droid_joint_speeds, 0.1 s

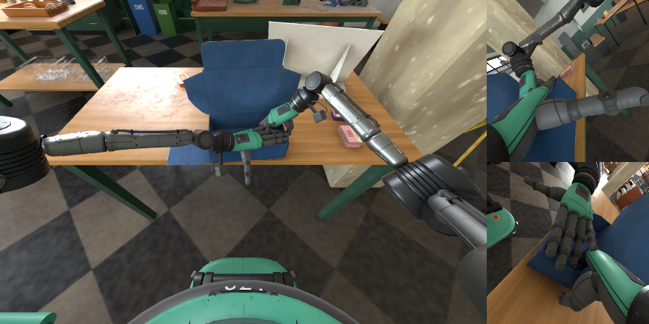R joints 61 27 -45 70 77 -83 -67, 576 -129 819, 7 -11 -99, -4 99 -11, 50, tips 13 16 123, 15 71 123, 2 92 122, -14 93 117, -24 51 87. L joints 85 37 -106 98 111 -8 -43, 493 -58 811, 19 -38 -91, -23 88 -42, 96, tips 119 6 45, 22 -151 86, 5 -161 92, -22 -143 99, -36 -137 60. Torso joints 223. Base. Head 0 46. Camera 141 1 1263, 58 0 -81, 0 -100 0

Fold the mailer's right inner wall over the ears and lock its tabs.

[0.00, -0.01, 0.00, -0.01, 0.00, 0.00, 0.00, 0.42, 0.000, 0.000, 0.000, 0.000, 0.000, 0.000, 0.002, 0.010, -0.008, 0.000, 0.000, 0.000, 0.000, 0.013, 0.014, -0.01, 0.00, 0.01, 0.00, 0.00, -0.01, -0.01, 0.00, 0.000, 0.000, 0.000, 0.000, 0.000, 0.000, 0.000, 0.000, 0.000, 0.000, 0.000, 0.000, 0.000, 0.000, 0.000, 0.000, 0.000, 0.000, 0.00, 0.00, 0.00]
